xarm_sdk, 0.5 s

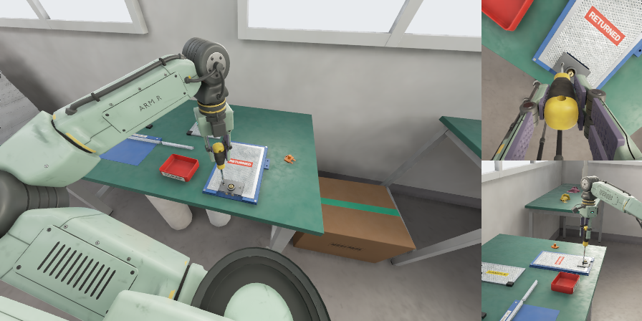R 555 161 191, 0 0 -100, 58 -82 0, 31. Base. Head 13 47. Camera 234 18 530, 67 16 -73, 23 -97 0
arm.set_servo_cartesian([554.9, 161.0, 190.7, 179.9, 0.0, 35.3])
arm.set_gripper_position(219)
base.move(0.0, 0.0, 0.0)
head.move(13.3, 46.9)

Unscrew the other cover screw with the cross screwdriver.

arm.set_servo_cartesian([558.4, 157.0, 187.8, 179.8, -0.1, 94.5])
arm.set_gripper_position(153)
base.move(-0.1, 0.0, 0.0)
